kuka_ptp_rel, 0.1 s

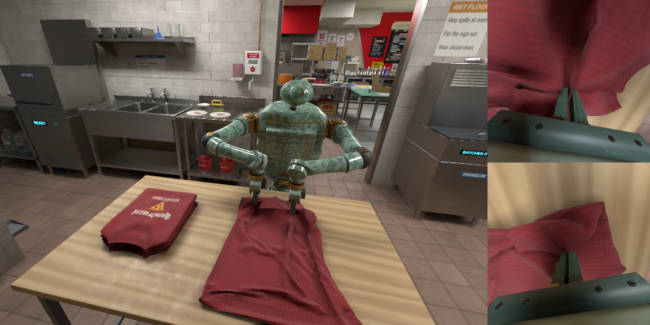R joints 96 34 -89 101 -130 106 121, 509 -133 856, 0 1 -100, -100 -5 0, 3. L joints 97 17 -94 90 116 -102 13, 516 41 837, 1 1 -100, -100 3 -1, 7. Torso joints 233. Base. Camera 1360 -25 1467, -88 -17 -43, -20 98 2

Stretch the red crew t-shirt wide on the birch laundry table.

R: GRIP(0.9)
L: PTP_REL {A1 0.98, A2 0.98, A3 0.20, A4 0.92, A5 1.19, A6 -0.66, A7 0.14}
L: GRIP(6.5)
